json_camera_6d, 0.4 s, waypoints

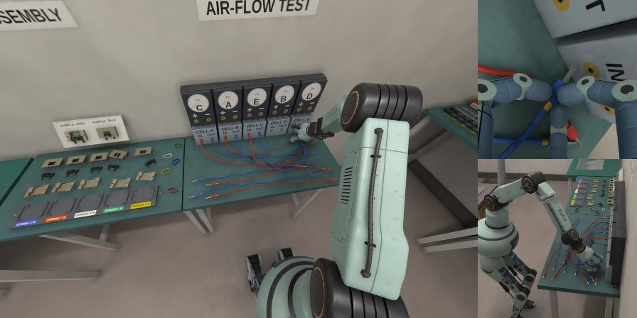R 329 -142 917, -14 -4 99, 75 -65 8, 10, tips 0 -15 132, 8 4 130, -11 8 133. Base. Head -10 54. Camera 693, 0 -59 -81
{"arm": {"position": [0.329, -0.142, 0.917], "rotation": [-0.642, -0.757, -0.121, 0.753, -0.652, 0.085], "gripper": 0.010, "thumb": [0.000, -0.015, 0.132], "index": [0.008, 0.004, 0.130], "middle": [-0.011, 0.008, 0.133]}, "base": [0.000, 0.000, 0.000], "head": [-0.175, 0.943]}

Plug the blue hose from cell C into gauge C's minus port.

{"arm": {"position": [0.324, -0.128, 0.843], "rotation": [-0.613, -0.788, -0.060, 0.786, -0.616, 0.057], "gripper": 0.000, "thumb": [0.000, -0.007, 0.128], "index": [0.003, 0.002, 0.128], "middle": [-0.001, 0.001, 0.125]}, "base": [0.000, 0.000, 0.000], "head": [-0.177, 0.940]}
